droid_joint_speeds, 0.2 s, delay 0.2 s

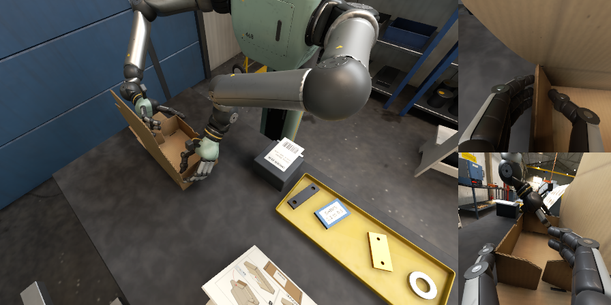R joints 72 62 -106 96 6 53 139, 516 -124 86, 2 100 -8, 97 0 26, 90, tips 0 -78 144, 23 30 147, 0 31 147, -23 52 146. L joints 102 23 -118 119 -67 -49 -88, 587 90 51, 75 -2 -66, -3 -100 -1, 22, tips 0 32 144, 23 -8 149, 0 -8 148, -23 -8 148. Torso joints 712. Base. Camera 708 421 632, -38 -42 -82, -69 72 -5

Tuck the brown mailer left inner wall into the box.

[0.00, 0.00, 0.00, 0.00, 0.00, 0.00, 0.00, 0.31, 0.000, 0.000, 0.000, 0.000, 0.000, 0.000, 0.000, 0.000, 0.000, 0.000, 0.000, 0.000, 0.00, 0.00, 0.00, 0.00, 0.00, 0.00, 0.00, 0.83, 0.000, 0.005, 0.000, 0.000, 0.000, 0.000, 0.000, 0.000, 0.000, 0.000, 0.000, 0.000, 0.000, 0.000, 0.000, 0.00]
